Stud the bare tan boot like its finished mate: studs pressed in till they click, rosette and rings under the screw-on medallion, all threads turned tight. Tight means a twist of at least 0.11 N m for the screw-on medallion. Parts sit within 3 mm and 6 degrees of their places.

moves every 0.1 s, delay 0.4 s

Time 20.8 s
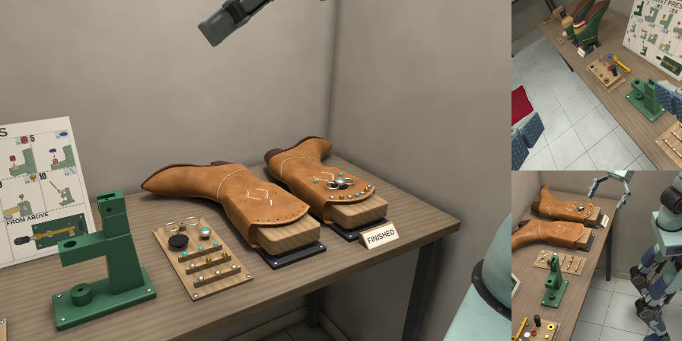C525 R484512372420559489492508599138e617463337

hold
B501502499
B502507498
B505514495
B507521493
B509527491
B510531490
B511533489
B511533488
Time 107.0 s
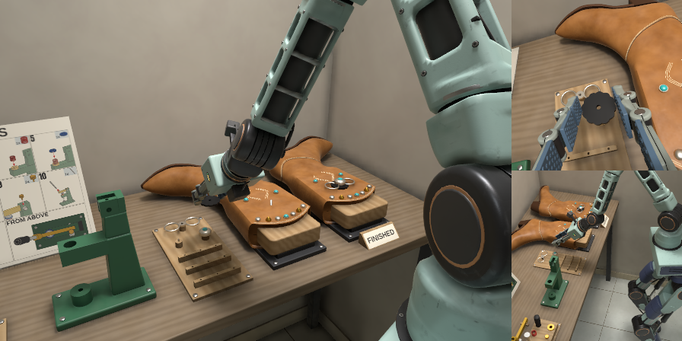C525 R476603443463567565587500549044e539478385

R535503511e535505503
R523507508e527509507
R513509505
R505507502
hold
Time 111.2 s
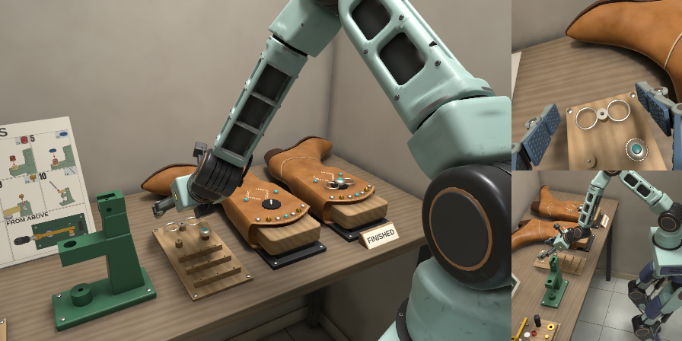C525 R456617452462563568587500549102e528498399

R498508503
R496516506
R497515505
R499509501
hold
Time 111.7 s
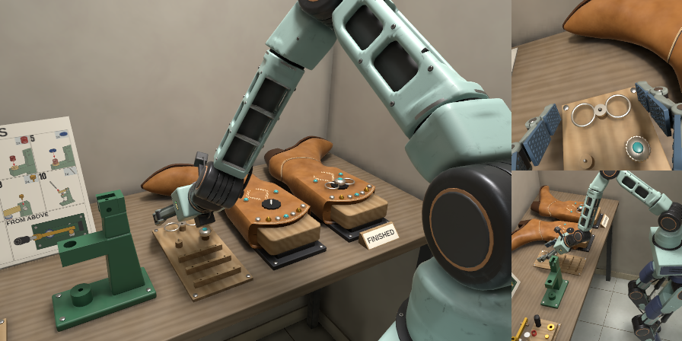C525 R456620452462562569587500549102e527501401

R500501500
hold
R500500500500500500479
hold
hold
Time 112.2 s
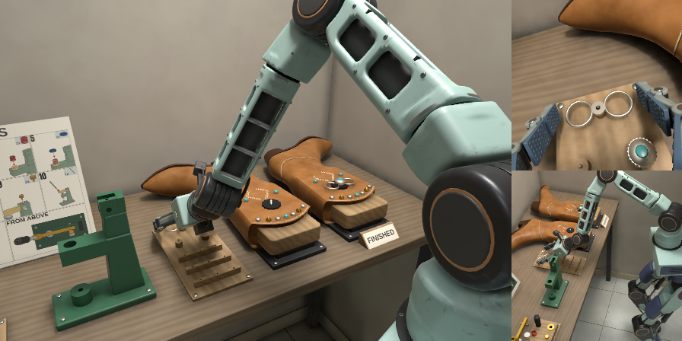C525 R455626454462562569587500549102e526507404

hold
hold
hold
R500495500
R500485500500500500490
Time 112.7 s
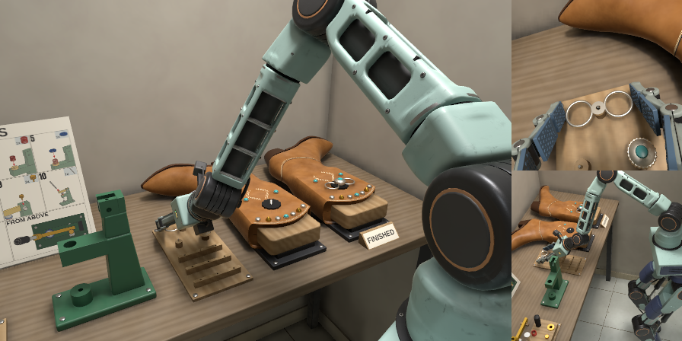C525 R455626454462562569587500549088e526507404

R501473500
R501462500
R509459500
R524462500
R538474501
R547489502
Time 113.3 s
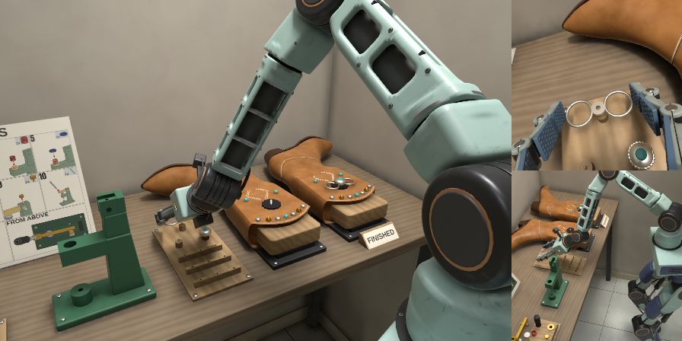C525 R455620454461561569587500549087e527501401

R551499502
R553501501
R553501501
R553501502
R549501502e532495494
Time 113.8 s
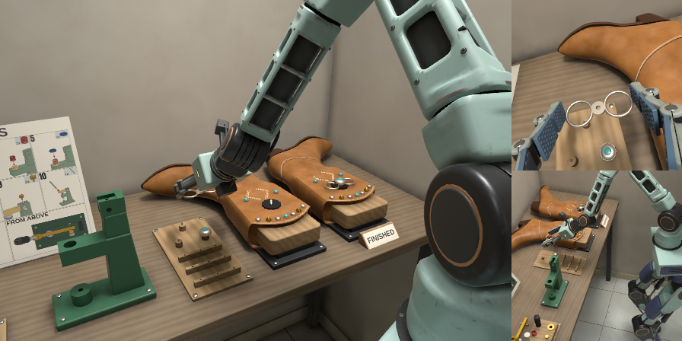C525 R470604454462562569587500549087e541485393

R541502501e526496494
R530505500e520501498
R518508501e513506503
R509508500e506507505
R503505500e502504503
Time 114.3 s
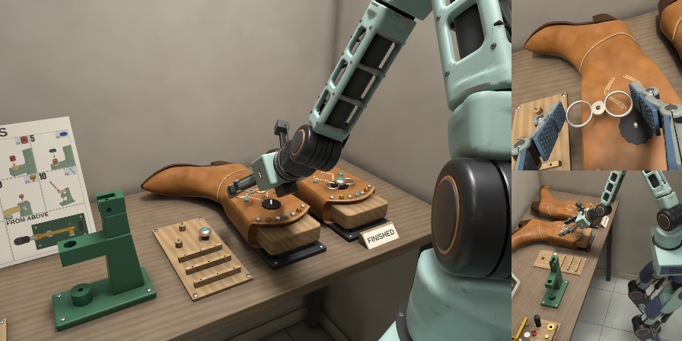C525 R498604454461561569587501549087e561482391

Re500501501
hold
hold
R500502500
R500504500
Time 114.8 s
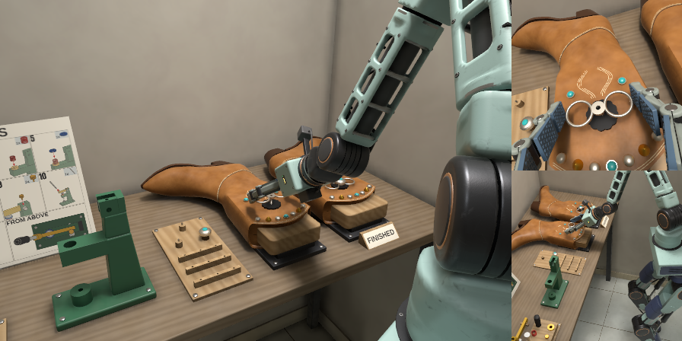C525 R507607454461562569587500549087e568484392

R499506500
R500506500
R500507500
R500508500
R500506500
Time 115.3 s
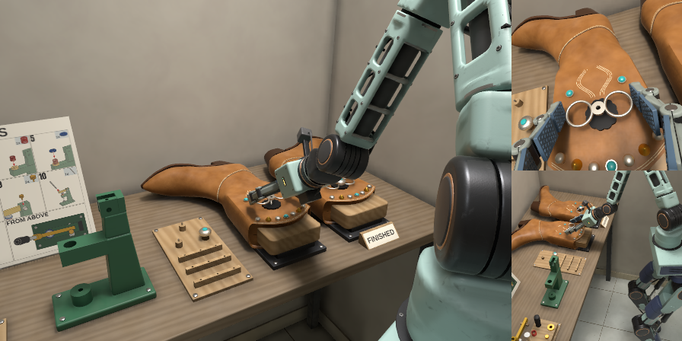C525 R507608454461562569587500549087e568484392

hold
R500501500500500500500
hold
hold
R500501500500500499514
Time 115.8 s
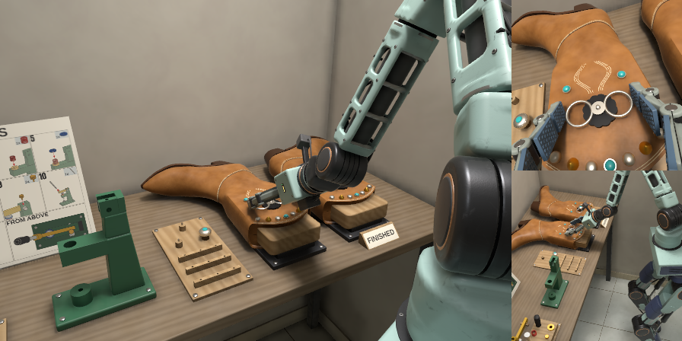C525 R507611454461561569587500549087e568488395

hold
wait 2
R500498500
R499489500
R497480499499499500460
R490477497496495495460
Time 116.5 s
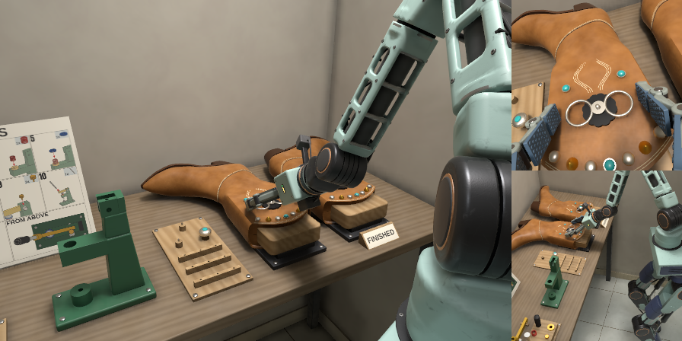C525 R507612454462561569587499549102e568488395

R482480496492491490460
R473486494490489488460
R470495492490489488461
R468498491490489488500
R467498491490488488500
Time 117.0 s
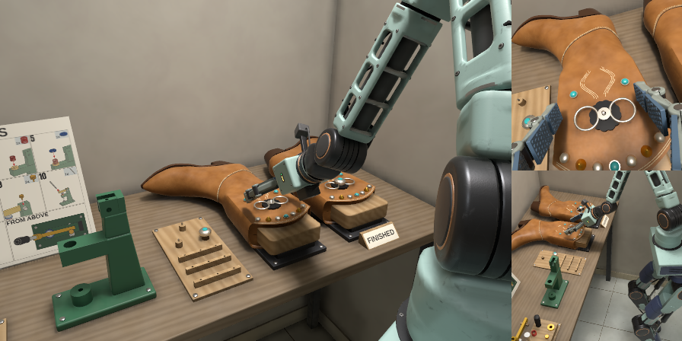C525 R506605454461564566586498551093e566481389

R467498491491488488500
R468499491491489489500
R467501491491489488500
R470507492490489488500e462513501
R474515493490488487500e468520510
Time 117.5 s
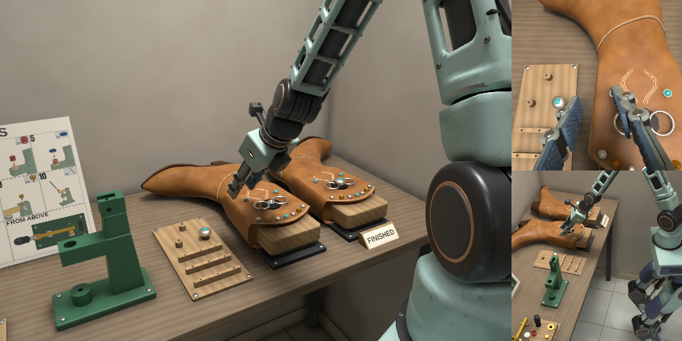C525 R489601450466583544571492570041e545472378

R480523496491488488500
R486528497491489488500
R492530499490489488500
R496527501491488489500
R498522502492489490500
